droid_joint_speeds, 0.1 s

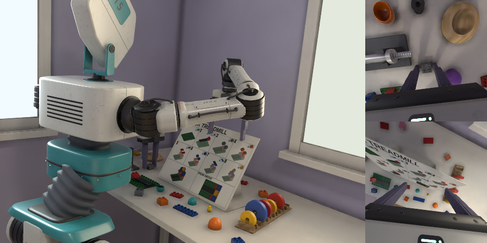R joints 106 50 -83 92 -79 108 -136, 474 -284 264, 0 0 -100, 0 -100 0, 128. L joints 89 23 -105 73 -86 75 -53, 548 141 19, 0 0 -100, 98 -21 0, 47. Torso joints 281. Base. Camera -829 -948 584, 82 54 -19, 57 -82 7

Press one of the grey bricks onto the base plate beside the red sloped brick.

[0.00, 0.00, 0.00, 0.00, 0.00, 0.00, 0.00, 0.00, 0.00, -0.03, 0.00, -0.02, 0.00, 0.01, 0.01, 0.95, 0.000, 0.000, 0.000, 0.00]
